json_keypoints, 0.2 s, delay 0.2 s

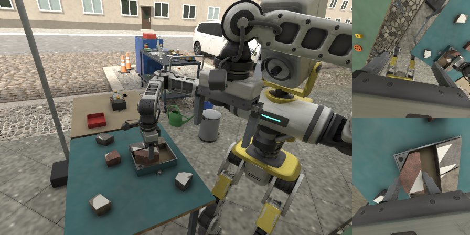R 351 -344 90, 0 -1 -100, -40 -92 1, 55. L 403 -27 373, 0 0 -100, 0 -100 0, 110. Base. Camera 721 123 582, -66 -58 -48, -68 73 5
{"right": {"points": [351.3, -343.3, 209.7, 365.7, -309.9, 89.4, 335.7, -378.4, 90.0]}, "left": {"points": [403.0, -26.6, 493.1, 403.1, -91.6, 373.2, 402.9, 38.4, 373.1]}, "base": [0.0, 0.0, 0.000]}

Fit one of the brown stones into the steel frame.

{"right": {"points": [352.6, -343.2, 202.7, 365.9, -314.5, 82.6, 338.9, -373.0, 82.9]}, "left": {"points": [402.6, -26.3, 493.3, 402.7, -91.4, 373.3, 402.6, 38.6, 373.3]}, "base": [-0.1, 0.0, 0.000]}
